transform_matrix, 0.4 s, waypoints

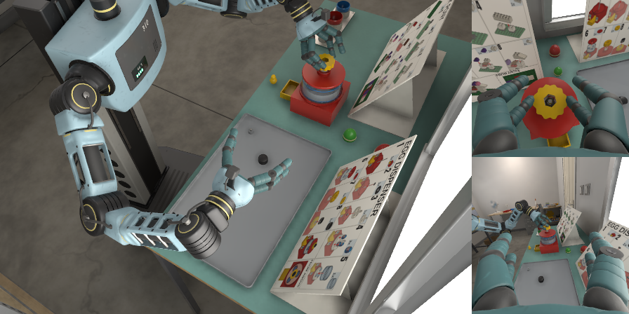R 532 -243 330, 21 98 -7, 97 -21 -13, 112, tips 19 -66 131, 19 66 131, -19 66 131, -19 -66 131. L 590 201 210, 65 -33 -68, -45 -89 0, 64, tips 19 40 131, 19 -40 131, -19 -33 132, -19 32 132. Base. Camera 704 -698 1061, -25 49 -83, 94 34 -7
right matrix: 0.138 0.969 0.207 0.532 0.042 -0.215 0.976 -0.243 0.990 -0.126 -0.070 0.330; gripper: 0.112; thumb: 0.019 -0.066 0.131; index: 0.019 0.066 0.131; middle: -0.019 0.066 0.131; ring: -0.019 -0.066 0.131
left matrix: 0.609 -0.454 0.651 0.590 -0.308 -0.891 -0.333 0.201 0.731 0.002 -0.682 0.210; gripper: 0.064; thumb: 0.019 0.040 0.131; index: 0.019 -0.040 0.131; middle: -0.019 -0.033 0.132; ring: -0.019 0.032 0.132
base: 0.000 0.000 0.000

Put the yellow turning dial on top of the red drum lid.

right matrix: 0.136 0.969 0.207 0.531 0.043 -0.215 0.976 -0.243 0.990 -0.124 -0.071 0.331
left matrix: 0.604 -0.458 0.652 0.591 -0.314 -0.889 -0.333 0.201 0.732 -0.003 -0.681 0.208; gripper: 0.065; middle: -0.019 -0.021 0.130; ring: -0.019 0.020 0.130
base: -0.001 0.000 0.000
